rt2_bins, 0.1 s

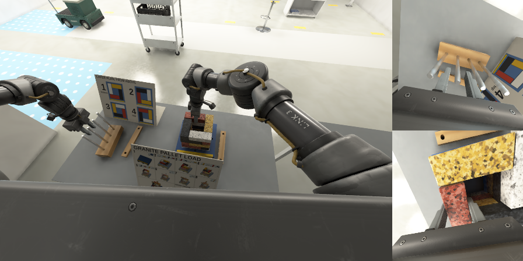R 586 18 181, 0 0 -100, -99 11 0, 45. L 467 591 195, 0 0 -100, 100 -2 0, 34. Base. Camera 119 3 803, 52 2 -86, 4 -100 0

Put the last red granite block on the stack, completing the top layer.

0 128 128 127 128 128 128 174 128 128 128 128 128 128 176 128 128 128
